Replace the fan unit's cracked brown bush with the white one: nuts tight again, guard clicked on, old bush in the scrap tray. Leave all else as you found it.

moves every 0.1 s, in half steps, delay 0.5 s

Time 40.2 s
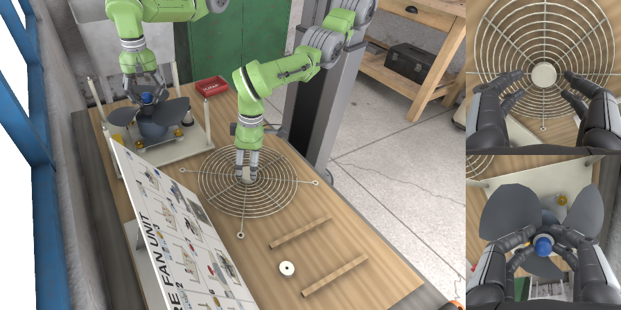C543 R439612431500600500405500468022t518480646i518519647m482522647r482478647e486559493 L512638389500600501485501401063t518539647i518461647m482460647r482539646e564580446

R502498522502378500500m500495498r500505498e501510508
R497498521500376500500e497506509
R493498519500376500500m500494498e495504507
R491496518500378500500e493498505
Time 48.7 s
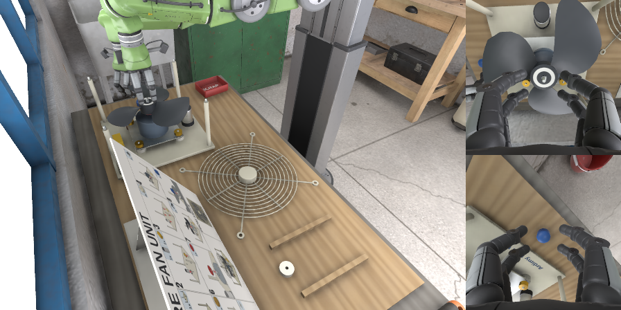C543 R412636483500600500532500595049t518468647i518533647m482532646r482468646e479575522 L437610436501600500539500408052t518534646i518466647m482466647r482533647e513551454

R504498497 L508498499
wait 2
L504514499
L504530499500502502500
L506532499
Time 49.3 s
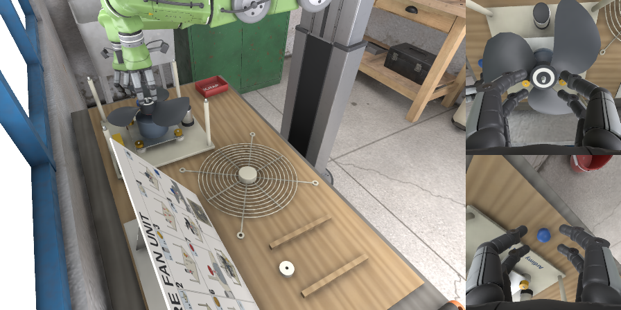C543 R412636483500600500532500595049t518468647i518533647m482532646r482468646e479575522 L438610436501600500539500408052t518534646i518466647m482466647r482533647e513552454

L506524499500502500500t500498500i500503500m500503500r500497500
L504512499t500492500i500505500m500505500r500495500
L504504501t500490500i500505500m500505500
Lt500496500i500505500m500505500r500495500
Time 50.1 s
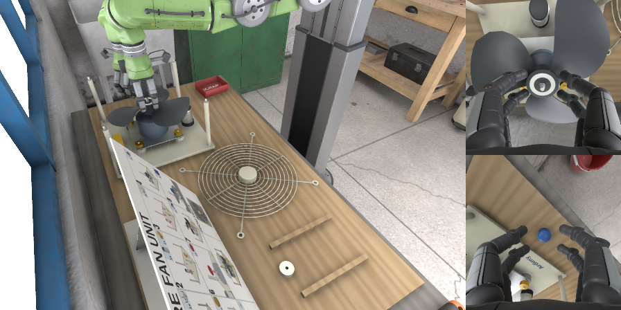C543 R412636482500600500532500595049t518468647i518533647m482532646r482468646e479575522 L438617435501600500537500407050t518533646i518467647m482468647r482532647e513554454

L504496499t500478492i500530488m500528488r500471488
L504490501t500480493i500528490m500526490r500473490
L504486501t500481493i500526490m500524491r500475490
L504482501t500483494i500525491m500523492r500476491
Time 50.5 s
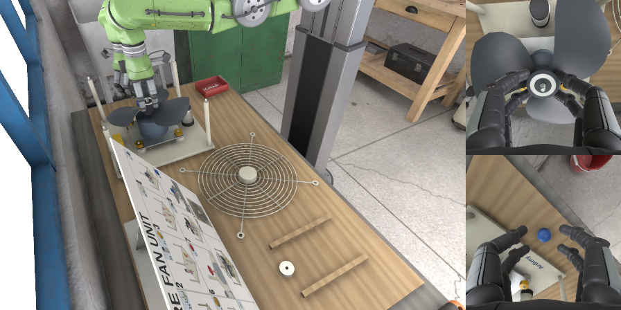C543 R412636482500600500532500595049t518468647i518533647m482532646r482468646e479575522 L438617435501600501537500407038t518526647i518472647m482473647r482527647e513554454

L506478501t500482494i500526491r500475491
L506474501
L506470499
L504466499
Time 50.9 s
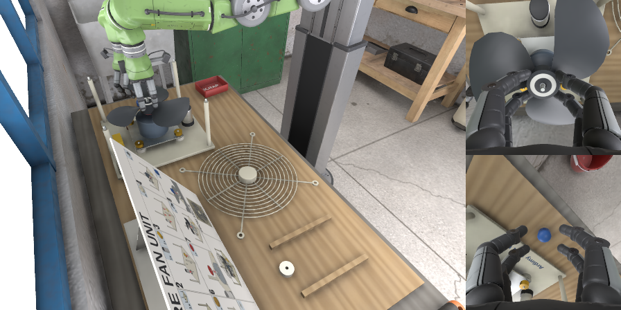C543 R412636482500600500532500595049t518468647i518533647m482532646r482468646e479575522 L438617435501600500538500407035t519524646i518474646m482476646r482525646e513554454

L504464499t500481493i500527490m500525491r500474490
L504464501
L504468501
L506480501t500482493i500526490m500523491r500475490
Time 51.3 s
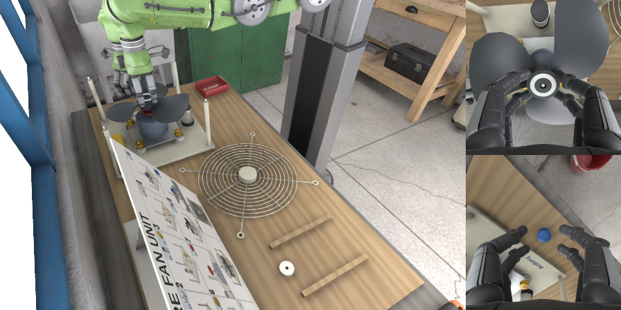C543 R412636482500600500532500595049t518468647i518533647m482532646r482468646e479575522 L438613435501600500538500407035t519524646i518474646m482476646r482525646e513553454

hold
hold
hold
R499476484502514502500t500503500i500497500m500498500r500502500 L510468496t499481493i500527490m500525491r500474490
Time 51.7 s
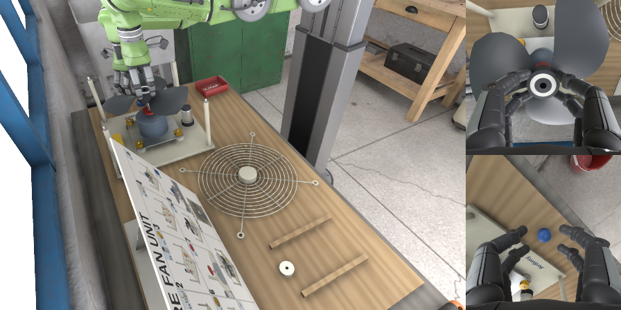C543 R412636482500600500532500595049t518468647i518533647m482532646r482468646e479575522 L438606435500600500538500407035t519524646i518474646m482476646r482525646e513550454

R496454464507530505500t500505500i500495500m500495500r500504500 L519440493
R493432444510544509500t500505500i500495500r500504500 L539436477
R493424436510552511500t500505500i500495500m500496500r500504500 L565454463
R493416432508556513500t500501500i500498500m500499500r500501500 L586474447500500498500
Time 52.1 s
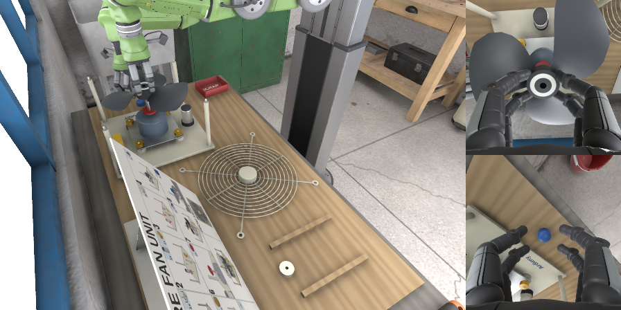C543 R412636482500600500532500595049t518468647i518533647m482532646r482468646e479575522 L438604435501600500537500407035t519524646i518474646m482476646r482525646e513549454

R493418434508554513500t500507498i500490497m500491498r500509498 L599490439
R493430444506546511500t500501500i500498500m500499500r500501500 L607498435e569510478
R495446460506536509500t500504499i500494499m500495499r500505499 L608498433
R501470480503520506500t500498501i500503501m500502501r500498501e492458477 L610498433499500496500e572496482
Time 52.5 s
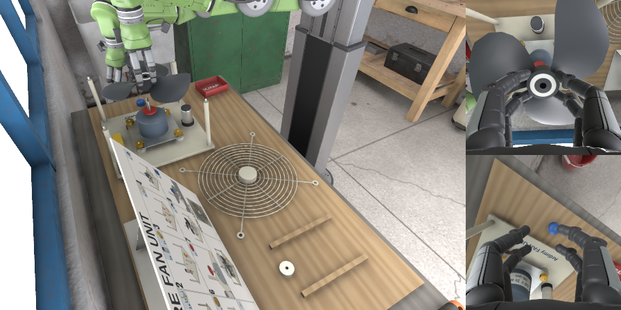C543 R410626474497600505553498585040t518473647i518529647m482528646r482471646e477570517 L443595432500600500538500407034t518524646i518474646m482476646r482525646e515548453

R503490495501508504500r500499501e496492490 L613500434
Ri500503501 L610498433499500496500
L610498433499500496500
Rt500499500 L610504433
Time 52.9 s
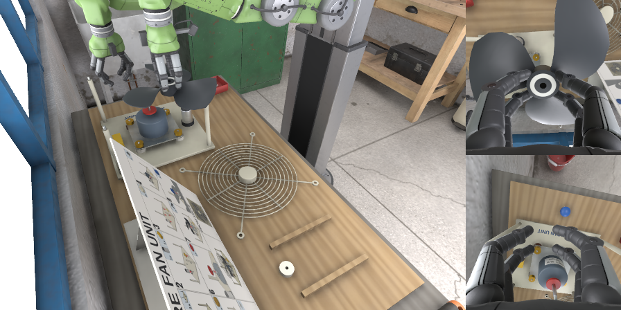C543 R408611461492599513580499560030t518477646i518523646m482523646r482476646e473554505 L462592420500600500538500407034t518524646i518474646m482476646r482525646e529552449

L607512435499500496500m500524491
L600538441
L585564449499500496500
L559594466
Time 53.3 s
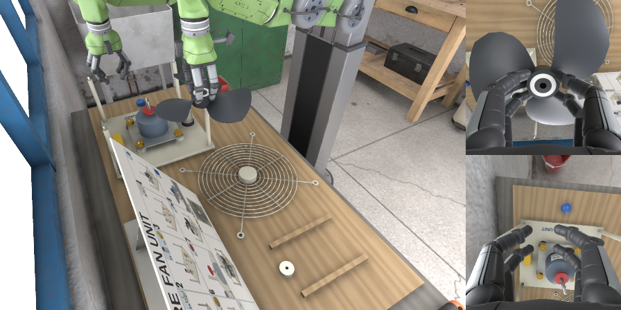C543 R408609460490599514584500555033t518476647i518525646m482524646r482475646e472549502 L485592405501600500537499407034t518524646i518474646m482476646r482525646e545552446

L534612482
L515622495e511568504
L504618501
L501598504
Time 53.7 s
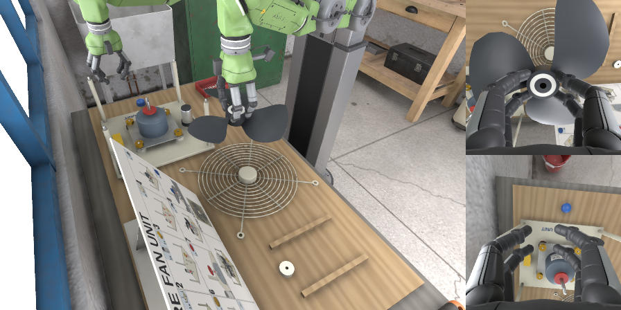C543 R408609459490599514584500555034t518475647i518525647m482524646r482475647e472549502 L506598392502600500537499407034t518524646i518474646m482476646r482525646e557555444

L500574502
L500550502
L503534504t500486495i500521493m500518494r500481493
L501516504t500495499i500507499m500506499r500493499
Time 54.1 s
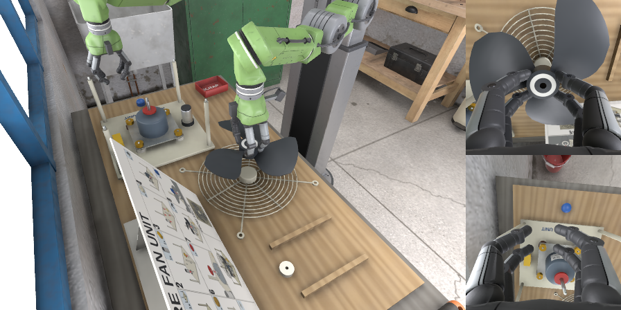C543 R408609459490599514584500555034t518475647i518525647m482524646r482475647e472550502 L512619388504600500537499407034t518524646i518474646m482476646r482525646e562569444

L502508502t500501500i500499500m500499500r500501500
L500500502t500501500i500499500m500499500r500501500
Lt500502500i500499500m500499500r500502500
R503498504 Lt500502500i500498500m500498500r500502500
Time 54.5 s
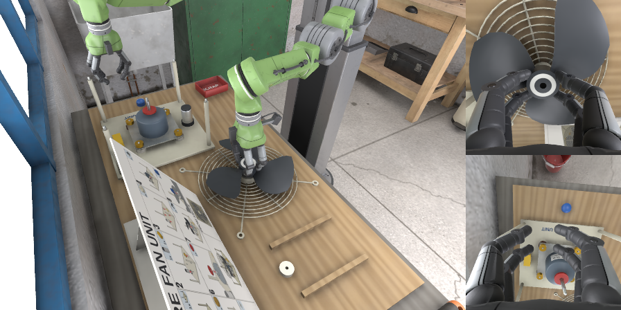C543 R408609459490599514583500555034t518475647i518525647m482524646r482475647e472550502 L512637388504600500537498407034t518524646i518474646m482476646r482525646e563577445

Lt500506500i500494500m500494500r500505500
L502498502t500511500i500488500m500488500r500510500
L502494502t500497500i500501500m500502500r500498500
L501476504500502500500t500494499i500507499m500507499r500493499
L499460508500504500500t500482496i500525494m500525494r500475494
